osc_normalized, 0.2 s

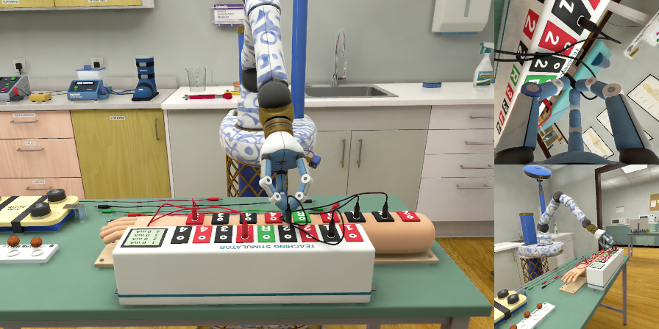R 716 42 984, 76 5 -65, 65 4 76, 8, tips 0 -20 146, 9 1 143, -7 0 141. Base. Camera 1356 -24 1297, -94 -1 -34, -1 100 -2

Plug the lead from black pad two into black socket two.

[-0.016, 0.007, -0.027, 0.000, 0.000, 0.000, 1.00, 0.000, 0.007, 0.000, 0.000, 0.000, 0.000, 0.000, 0.000, 0.000, 0.000, 0.000, 0.000]
